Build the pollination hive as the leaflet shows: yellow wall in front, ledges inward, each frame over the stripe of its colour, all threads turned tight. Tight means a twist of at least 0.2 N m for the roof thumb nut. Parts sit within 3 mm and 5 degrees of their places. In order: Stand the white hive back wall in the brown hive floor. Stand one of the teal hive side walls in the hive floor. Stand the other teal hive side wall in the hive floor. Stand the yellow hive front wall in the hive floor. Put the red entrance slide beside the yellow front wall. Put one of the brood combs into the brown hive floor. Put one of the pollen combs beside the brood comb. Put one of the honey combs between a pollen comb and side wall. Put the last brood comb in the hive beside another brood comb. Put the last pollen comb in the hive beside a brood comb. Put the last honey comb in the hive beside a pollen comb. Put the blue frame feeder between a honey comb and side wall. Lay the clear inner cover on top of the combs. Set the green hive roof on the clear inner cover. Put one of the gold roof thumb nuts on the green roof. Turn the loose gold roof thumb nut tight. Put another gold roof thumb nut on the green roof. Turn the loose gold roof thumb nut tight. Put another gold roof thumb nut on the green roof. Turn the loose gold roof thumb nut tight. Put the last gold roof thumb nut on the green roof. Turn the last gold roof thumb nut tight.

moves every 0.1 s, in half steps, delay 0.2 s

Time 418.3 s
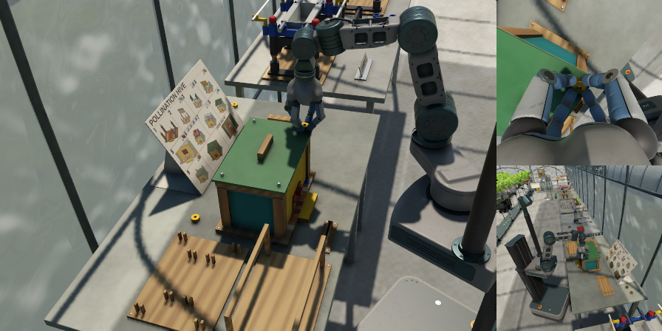C539 R531713563500600500570500428021t500480657i520500657m500520657r480500657e601637549

R500494500500616500500
R500494500500616500500
R500494500500614500500
R500494500500614500500
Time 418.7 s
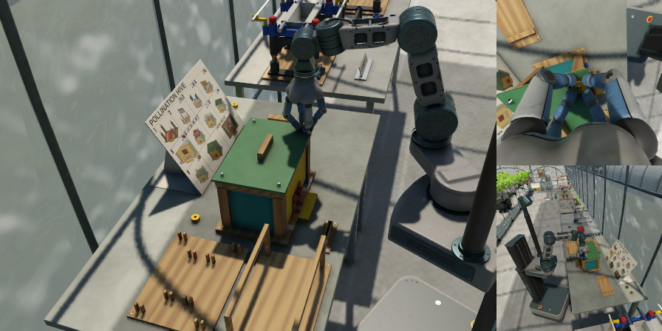C539 R531713563500600500494500400021t500480657i520500657m500520657r480500657e601636549

R500494500500616500500
R500494500500616500500
R500494500500616500500
R500494500500616500500e500500500
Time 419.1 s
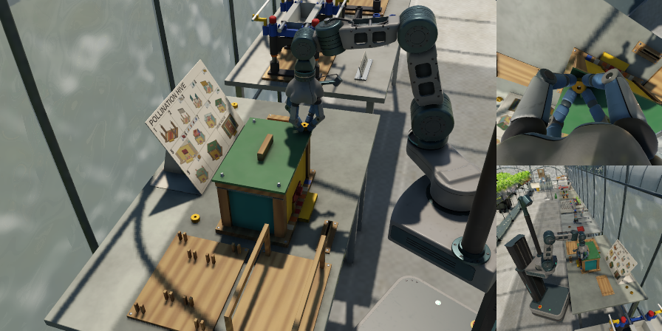C539 R531713563500600500421500438021t500480657i520500657m500520657r480500657e601635548

R500494500500614500500
R500494500500614500500
R500494500500616500500
R500494500500616500500
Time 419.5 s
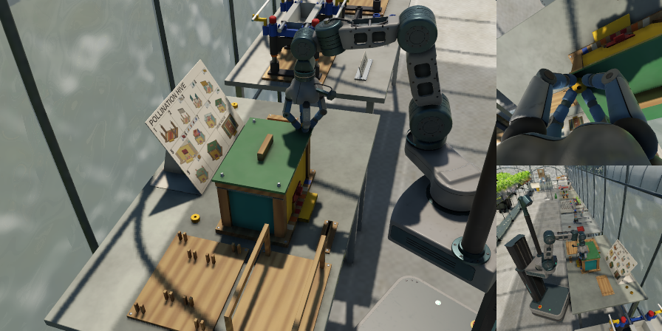C539 R531713563500600500402500518021t500480657i520500657m500520657r480500657e600635547

R500494500500614500500
R500494500500614500500
R500492500501616502500
R500492500501616502500
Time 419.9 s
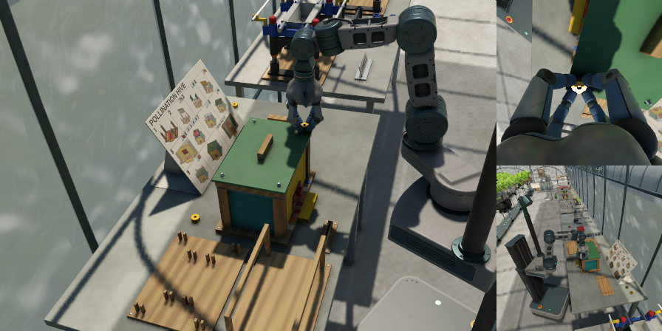C539 R531713563501600500448500585021t500480657i520500657m500520657r480500657e600635546

R500494500500616500500e501498497
R500494500500614500500
R500492500500614500500
R500492500500616500500
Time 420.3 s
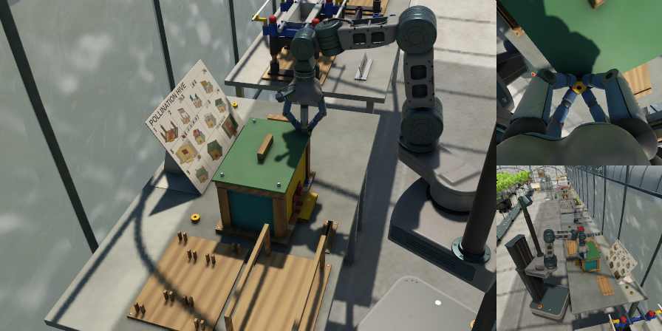C539 R531713563500600500530500596021t500480657i520500657m500520657r480500657e599634544

R500492500501616502500
R500492500501616502500
R500492500500604500500t500505498i492500496m500491496r508500496
R500492500500584500500t500499500i499500500m500499500r499500500
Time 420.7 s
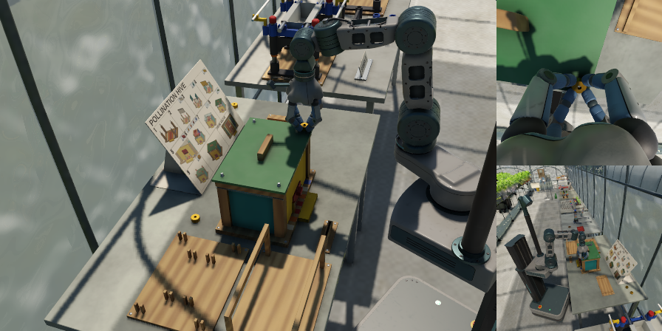C539 R531713563500600500591500541021t500480657i520500657m500520657r480500657e599634542

R500492500500540500500t500498500i502500500m500502500r498500500
R502494499500486500500t500496500i504500500m500504500r496500500
R502500499500438500500t500494500i506500500m500505499r495500500
R500502500500406500500m500505500r495500500e505504517
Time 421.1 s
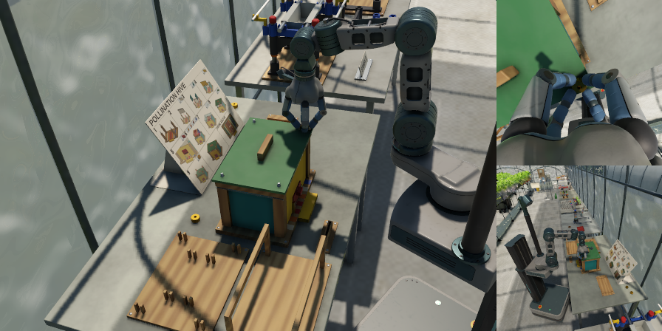C539 R531712563500600500600500497025t500478657i521500657m500522658r478500657e599633540

R501500502502390499500
R503500501500386500500
R502500499500384500500i501500500
R500500500500384500500
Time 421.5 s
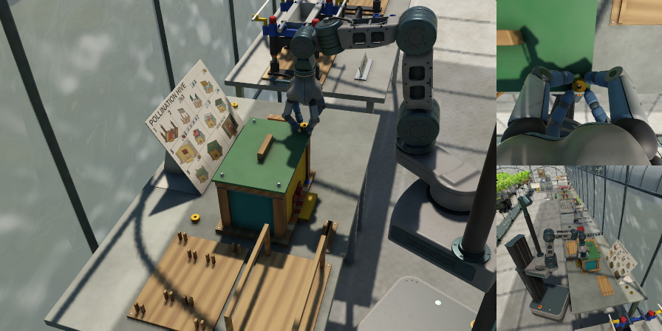C539 R531712563500600500579500561035t500473657i527500657m500527657r473500657e600634543

R500500500500386500500
R500500500500386500500
R500500500500384500500
R500500500500384500500
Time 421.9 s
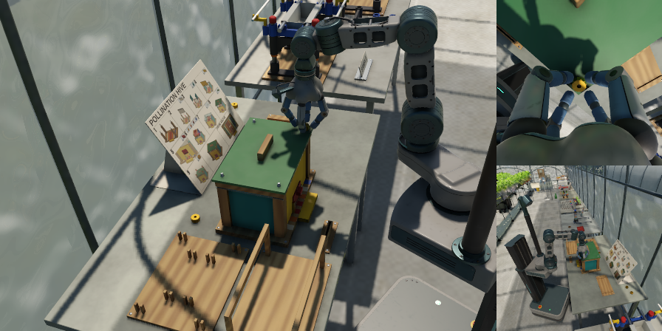C539 R531712563500600500507500600035t500473657i527500657m500527658r473500657e600634545

R500500500500386500500
R500500500500386500500
R500500500500384500500
R500500500500384500500
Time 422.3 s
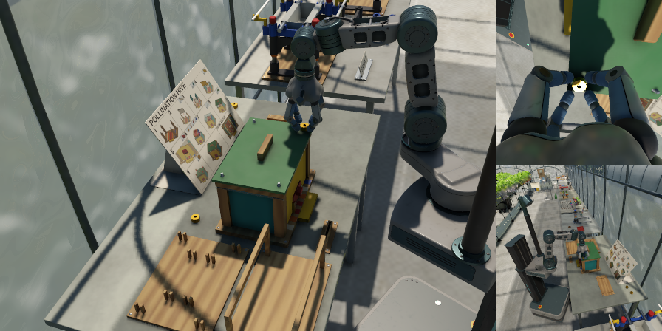C539 R531712563500600500430500571035t500473657i527500657m500527658r473500657e600635546

R500500500502386499500
R500500500502386499500
R500500500500384500500
R500500500500384500500
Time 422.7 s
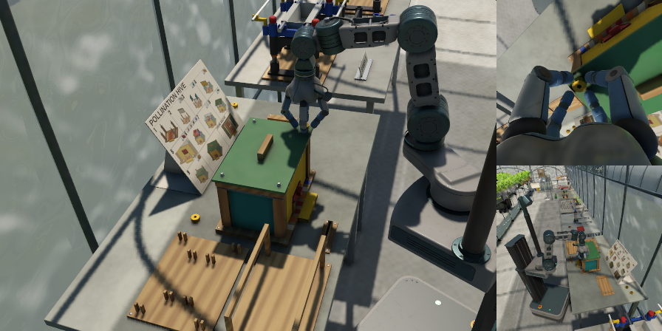C539 R531712563500600500400500494035t500473657i527500657m500527658r473500657e601635547

R500500500500386500500
R500498500500386500500
R500498500500386500500
R502500499500384500500
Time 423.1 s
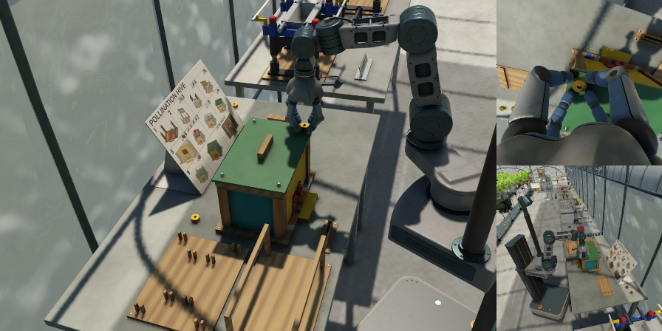C539 R531712563500600500438500422035t500473657i527500657m500527658r473500657e601636548

R500500500500384500500
R500500500500386500500
R500500500501386502500e505506507
R500500500501384502500
